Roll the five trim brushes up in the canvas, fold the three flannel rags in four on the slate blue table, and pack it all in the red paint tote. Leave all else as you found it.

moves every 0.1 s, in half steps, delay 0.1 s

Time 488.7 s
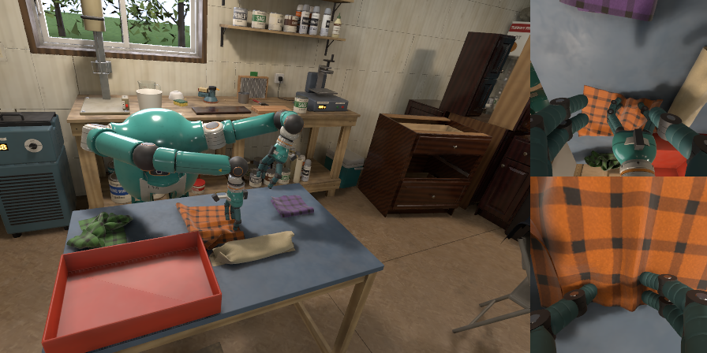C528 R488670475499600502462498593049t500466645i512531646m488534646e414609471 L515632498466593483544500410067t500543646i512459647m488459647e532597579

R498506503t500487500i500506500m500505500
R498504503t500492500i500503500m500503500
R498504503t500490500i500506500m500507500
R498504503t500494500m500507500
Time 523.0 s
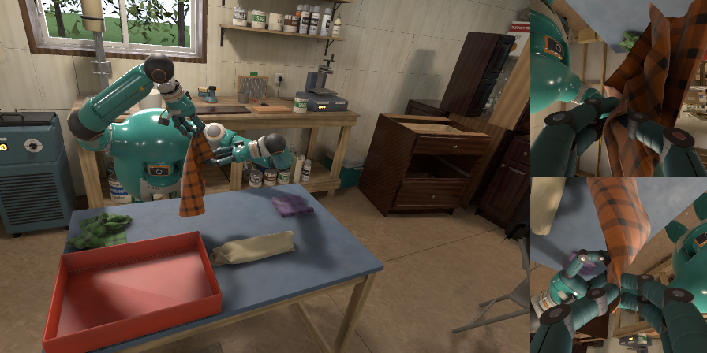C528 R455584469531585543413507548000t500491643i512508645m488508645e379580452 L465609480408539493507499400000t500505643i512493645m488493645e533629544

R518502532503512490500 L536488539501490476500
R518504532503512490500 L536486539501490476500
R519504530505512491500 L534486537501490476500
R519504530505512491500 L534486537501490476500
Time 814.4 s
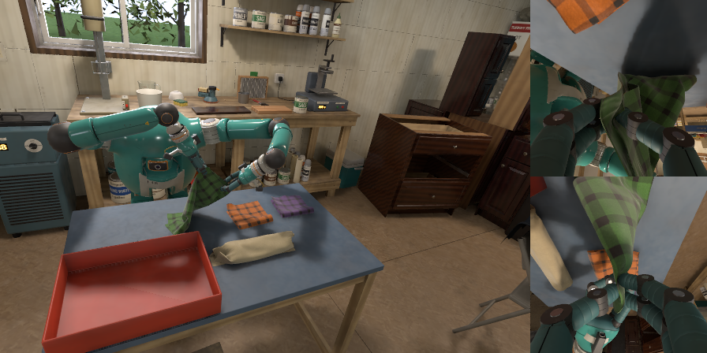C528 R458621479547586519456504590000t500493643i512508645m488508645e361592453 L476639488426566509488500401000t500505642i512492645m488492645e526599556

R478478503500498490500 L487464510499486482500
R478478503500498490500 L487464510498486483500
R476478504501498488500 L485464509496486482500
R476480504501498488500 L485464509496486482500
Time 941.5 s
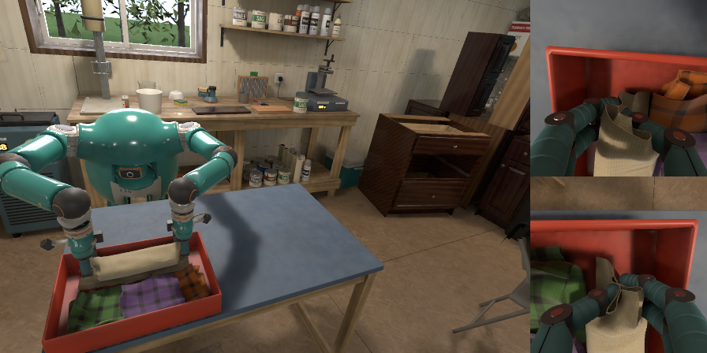C528 R399662395494599511457488589000t500494642i512509645m488509645e338608426 L455660421495599511543512411000t500505642i512493645m488492645e476611486

hold
R500500500 L500500500
R499502502 L499502502
R498506503 L498506503
R498508503 L498508506
R499508504 L498508506
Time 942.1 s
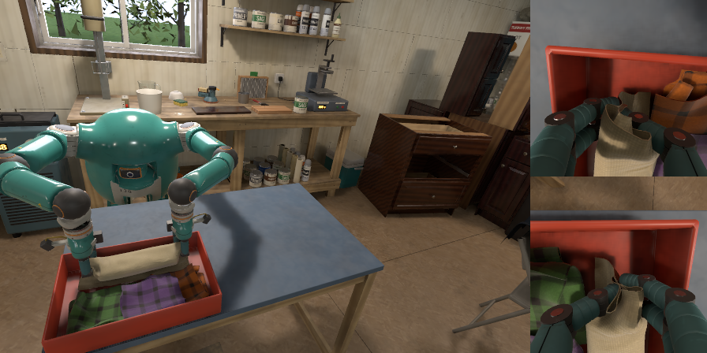C528 R398663395494599511457488589000t500494642i512509645m488509645e337609426 L455661421495599511543512411000t500505642i512493645m488492645e477611486

R499508504 L498508503
R499508502 L499510502
R499508502 L499510502
R499508502 L500510503
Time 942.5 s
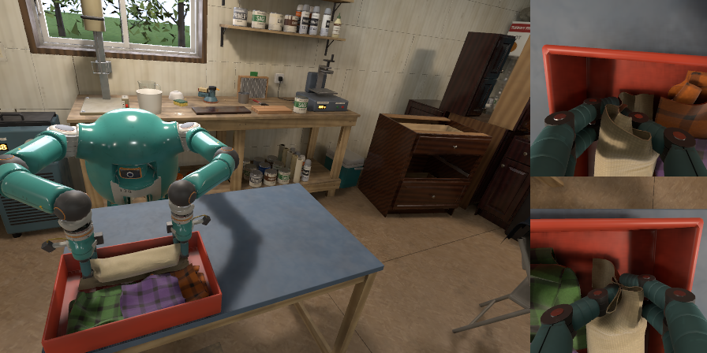C528 R398665396494599511457488589000t500494642i512509645m488509645e336610425 L454663422495599511543512411000t500505642i512493645m488492645e478613487

R499510502 L500508503
R500508500 L500508500
R500506500 L500506500
hold
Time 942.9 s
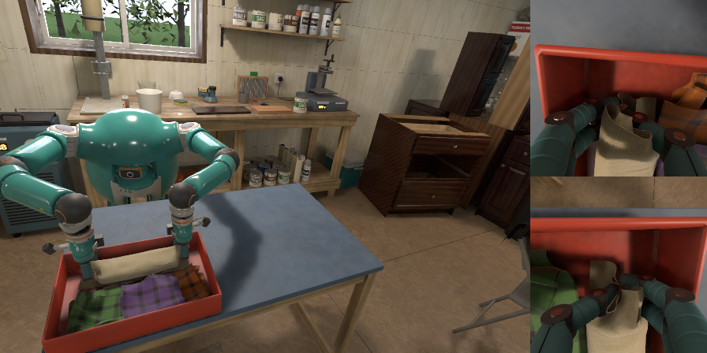C528 R398666396494599511457488589000t500494642i512509645m488509645e336610425 L454665422495599511543512411000t500505642i512493645m488492645e478613487

hold
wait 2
R500502500 L500500500
R500504500 L500502500
R500504500 L500504500
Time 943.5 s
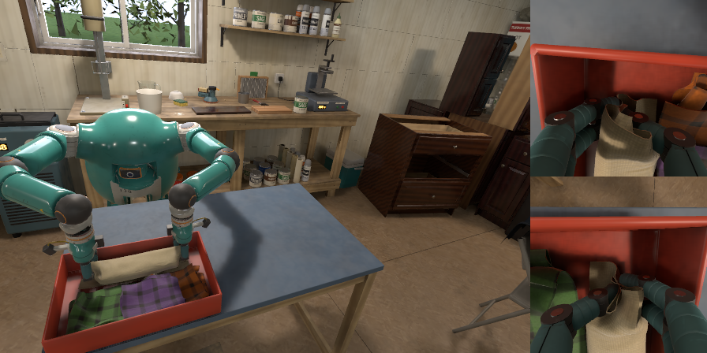C528 R398667396495599511457488589000t500494642i512509645m488509645e336611425 L454665422495599511543512411000t500505642i512493645m488492645e478613487

R500504500 L500506500
R500504500 L500506500
R500504500
L500504500
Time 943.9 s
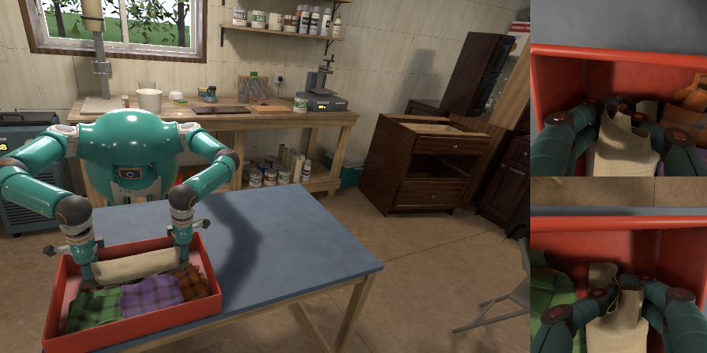C528 R398668396495599511457488589000t500494642i512509645m488509645e336611425 L454666422495599511543512411000t500505642i512493645m488492645e478614487

R500502500
hold
hold
hold
hold
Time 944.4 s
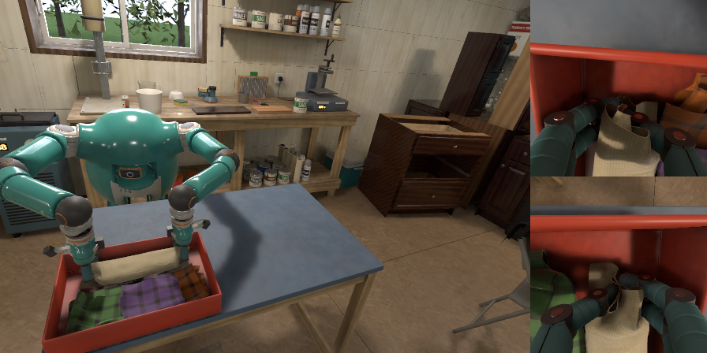C528 R398668396495599511457488589000t500494642i512509645m488509645e336611425 L454666422495599511543512411000t500505642i512493645m488492645e478614487

R500500497t500514493m500488495 L501502498t500487493i500513494m500513494
R501500496t500506497i500493497m500494497 L501502496t500495498i500506497m500506497
R504500495502500501500t500495502i500502501m500502501 L502502494502500501500t500506502i500497500m500497500
Rt500489503i500507502m500507502 Lt500511504i500492502m500493502
R502500497503500500500t500486503i500510502m500510502 L502500497502500501500t500515504i500489502m500489502
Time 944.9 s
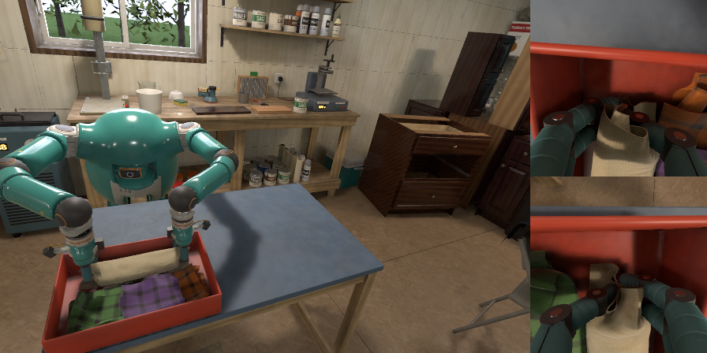C528 R398668395494599511457487589004t500489644i512511646m488511646e337612425 L455667421494599512543513411003t500510643i512490646m488490645e477614486

R501498496503500500500t500491502i500507501m500507501 L502498497503500500500t500510502i500493501m500492501
R501498496t500493500i500506500m500507500 L502500494503500500500t500512501i500493500m500493500
R504498495502500501500t500497500i500504500m500504500 Lt500509501i500497500m500497500
R504500495t500496500i500505500m500505500 L502502497502500501500t500512501i500495500m500495500
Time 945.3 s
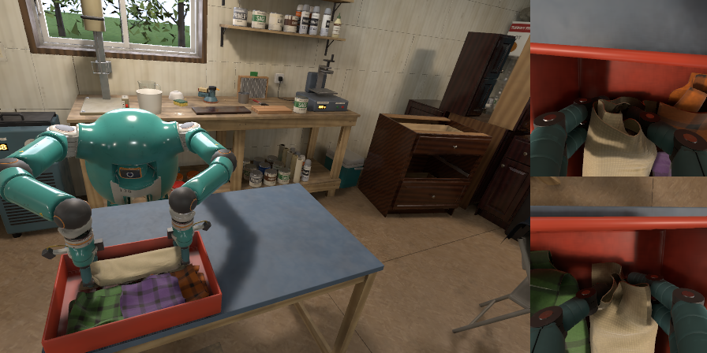C528 R398668394494599513457486589022t500479645i512519647m488519646e338612426 L455666421494599513543514411021t500519645i512482647m488481646e476614485

R502500497502500501500t500496500i500504500m500504500 L502502497503500502500t500512501i500495500m500496500
R501500496503500502500t500495500i500505500m500505500 L502502494t500513501i500494500m500495500
R501500496 Lt500512501i500495500m500495500
R502500497t500496500i500505500m500504500 L502504497503500500500t500511501i500495500m500495500
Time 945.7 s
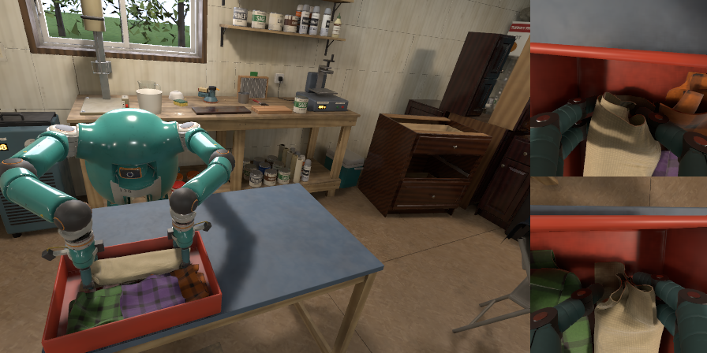C528 R399668394493599515457483589034t500474645i512525647m488525647e341612426 L455666420493599514543516411037t500529645i512475647m488475647e474614484

R502498497502500501500t500496500i500504500m500504500 L502504497504500501500t500511501i500495500m500495500
Rt500496500i500504500m500504500 L502504497
R501500498503500500500 L503506500503500502500
L503506500t500505501i500502500m500501500
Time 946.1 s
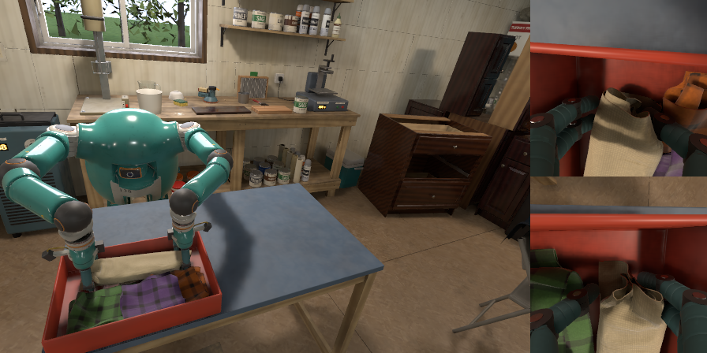C528 R399667393492598516457482589042t500470645i512529647m488530647e343612427 L455665419492598516543518411047t500534645i512470647m488470647e473614483

Lt500496500i500505499m500505499
Lt500489499i500509498m500509498
Lt500485497i500511497m500511497
Lt500490498i500508498m500508498
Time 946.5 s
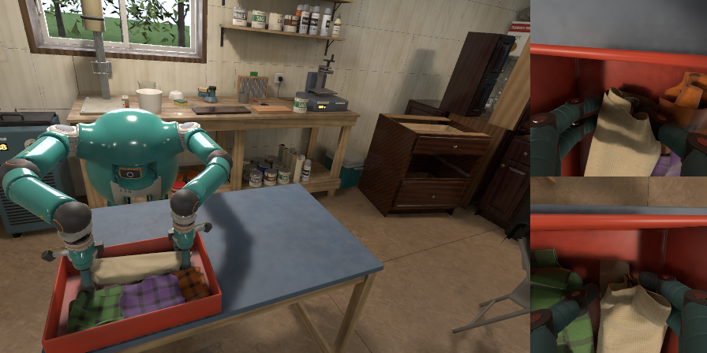C528 R399668393492598516457482588043t500469645i512530647m488530647e343612427 L456666419492598516542518411034t500528644i512477646m488476645e472614483

Lt500496500i500504500m500505500
Lt500501501m500502501
Li500500501m500500501
Lt500502501i500500501m500500501
